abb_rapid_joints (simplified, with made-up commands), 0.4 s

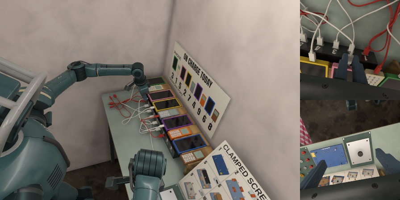R joints 125 53 -99 117 -63 97 -116, 362 -206 268, 0 0 -100, 0 100 0, 110. L joints 78 56 -74 76 77 -81 20, 577 399 100, 25 1 -97, -1 100 0, 11. Torso joints 379. Base. Camera 257 -405 866, 30 68 -67, 94 -33 9
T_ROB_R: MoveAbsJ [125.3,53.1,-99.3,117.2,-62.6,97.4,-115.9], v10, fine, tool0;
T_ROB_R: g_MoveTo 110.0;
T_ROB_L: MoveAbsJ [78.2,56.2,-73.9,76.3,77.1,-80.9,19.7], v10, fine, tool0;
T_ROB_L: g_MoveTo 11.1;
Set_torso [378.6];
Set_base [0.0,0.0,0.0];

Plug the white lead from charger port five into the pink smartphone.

T_ROB_L: MoveAbsJ [78.3,55.4,-73.8,74.6,77.1,-80.8,18.7], v20, fine, tool0;
T_ROB_L: g_MoveTo 0.0;
Set_base [0.1,0.0,0.0];
